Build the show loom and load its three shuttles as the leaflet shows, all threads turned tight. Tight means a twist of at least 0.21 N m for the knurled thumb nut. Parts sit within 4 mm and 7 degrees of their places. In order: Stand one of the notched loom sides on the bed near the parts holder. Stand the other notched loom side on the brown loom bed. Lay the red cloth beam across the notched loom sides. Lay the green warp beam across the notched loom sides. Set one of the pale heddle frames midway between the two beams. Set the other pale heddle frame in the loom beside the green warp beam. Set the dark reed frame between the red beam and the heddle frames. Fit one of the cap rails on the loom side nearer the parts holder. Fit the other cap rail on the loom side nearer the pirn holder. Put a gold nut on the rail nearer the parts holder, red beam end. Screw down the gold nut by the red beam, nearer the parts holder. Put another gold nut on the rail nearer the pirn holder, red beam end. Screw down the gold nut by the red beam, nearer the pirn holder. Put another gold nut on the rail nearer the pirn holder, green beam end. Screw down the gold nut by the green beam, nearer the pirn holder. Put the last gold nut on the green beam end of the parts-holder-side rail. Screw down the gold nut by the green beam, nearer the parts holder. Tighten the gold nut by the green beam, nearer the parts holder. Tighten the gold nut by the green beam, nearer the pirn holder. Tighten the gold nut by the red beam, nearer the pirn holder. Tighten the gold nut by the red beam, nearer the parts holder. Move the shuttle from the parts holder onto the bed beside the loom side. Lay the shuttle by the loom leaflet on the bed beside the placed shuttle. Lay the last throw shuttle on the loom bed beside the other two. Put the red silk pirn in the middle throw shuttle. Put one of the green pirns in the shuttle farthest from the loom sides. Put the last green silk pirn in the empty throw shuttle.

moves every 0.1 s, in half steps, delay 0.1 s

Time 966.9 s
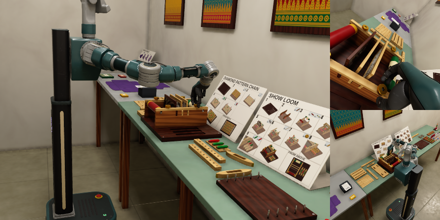C515 R545604686500600500472500596038t514520624i524573625m506573625r490540564l479539558e483559627

R496472502r500500502
R490452498500496500500
R478438494500490500500
R455448487500480500500
R432474479500470500500
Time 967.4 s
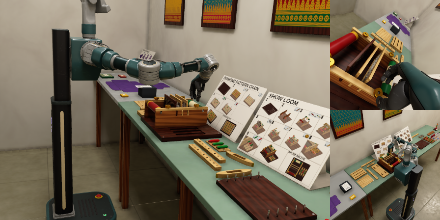C515 R543594685500600500468500595038t515520624i524573626m506573625r490540566l479539560e483556626

R416494473500462500500
R414500472500460500500e467496460
R414500472500460500500e465494461
R412502473498460501500e467494464
R415504474499460503500e465492465
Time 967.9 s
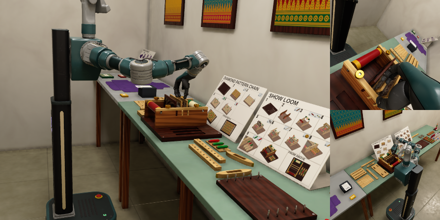C515 R522592678501600500439500579038t515520624i524573626m506573625r490540566l479539560e475554616

R417508475501460502500e467494469
R435522480501470502500
R460542489500482500500
R483550496498492501500
R494544501
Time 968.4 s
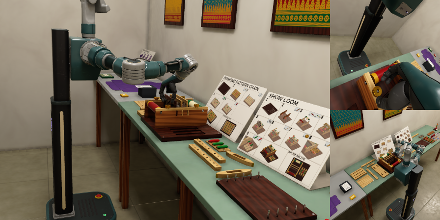C515 R507599672501600500421500561038t515520624i524573626m506573625r490540566l479539560e467554609

R496528502
hold
hold
hold
R498500501t500503500i500496500m500496500
Rt500505500i500495500m500495500
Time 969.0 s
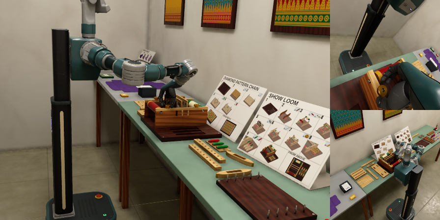C515 R507604672500600500420500560038t515520624i524573626m506573625r490540566l479539560e467555609

Ri500494500m500495500
R496498502t500504500i500494500m500495500
Rt500499500i500494500m500495500
Ri500494500m500495500
Ri500494500m500495500
